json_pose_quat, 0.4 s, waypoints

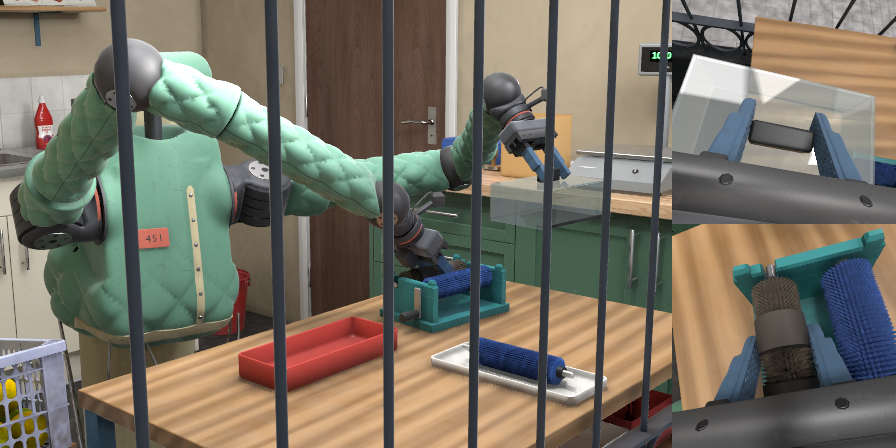R 606 381 71, -11 67 -73, 99 16 0, 43. L 655 617 252, 68 11 -72, 16 -99 0, 52. Base. Camera 2033 -665 522, -85 49 -20, 50 87 -1
{"right": {"position": [0.606, 0.381, 0.071], "rotation": [0.278, -0.603, -0.709, -0.238], "gripper": 0.043}, "left": {"position": [0.655, 0.617, 0.252], "rotation": [0.032, -0.925, -0.074, -0.372], "gripper": 0.052}, "base": [0.000, 0.000, 0.000]}

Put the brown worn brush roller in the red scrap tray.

{"right": {"position": [0.606, 0.380, 0.100], "rotation": [0.277, -0.604, -0.709, -0.237], "gripper": 0.033}, "left": {"position": [0.655, 0.617, 0.253], "gripper": 0.042}}
